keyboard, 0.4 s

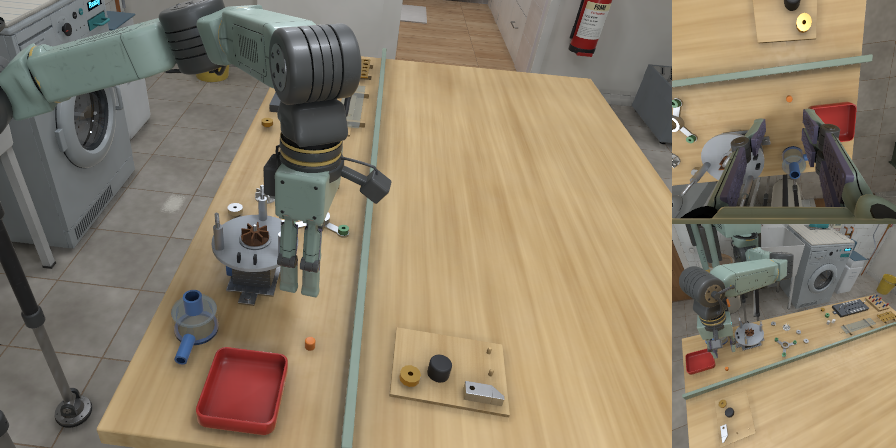R -8 431 485, 0 100 -1, -23 -1 -97, 47. Camera 1413, 4 60 80, 100 -6 0

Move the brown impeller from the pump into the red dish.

> a45 r61 w69 e8 x1
